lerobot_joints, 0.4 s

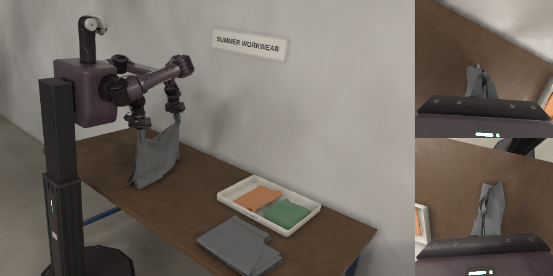R joints 114 23 -117 142 -71 1 6, 271 -122 1050, 5 -13 -99, -30 94 -14, 5. L joints 96 2 -107 58 -67 4 -13, 631 -13 1050, 25 -7 -97, 30 -94 14, 8. Torso joints 854. Base. Camera -808 -1480 1757, 71 60 -36, 67 -74 8
{"right_j1.pos": 114.3, "right_j2.pos": 22.6, "right_j3.pos": -116.7, "right_j4.pos": 142.2, "right_j5.pos": -70.6, "right_j6.pos": 1.4, "right_j7.pos": 6.5, "right_grip.pos": 4, "left_j1.pos": 95.6, "left_j2.pos": 2.2, "left_j3.pos": -107.4, "left_j4.pos": 58.1, "left_j5.pos": -67.0, "left_j6.pos": 3.5, "left_j7.pos": -13.1, "left_grip.pos": 8, "t1.pos": 854.3, "forward.pos": 0.0, "left.pos": 0.0, "turn_left.pos": 0.0}

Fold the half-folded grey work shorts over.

{"right_j1.pos": 120.4, "right_j2.pos": 32.1, "right_j3.pos": -119.0, "right_j4.pos": 142.0, "right_j5.pos": -73.8, "right_j6.pos": 4.7, "right_j7.pos": -10.0, "right_grip.pos": 6, "left_j1.pos": 96.9, "left_j2.pos": 1.4, "left_j3.pos": -105.8, "left_j4.pos": 53.8, "left_j5.pos": -68.7, "left_j6.pos": 4.4, "left_j7.pos": -10.0, "left_grip.pos": 6, "t1.pos": 854.2, "forward.pos": -0.2, "left.pos": 0.0, "turn_left.pos": 0.0}
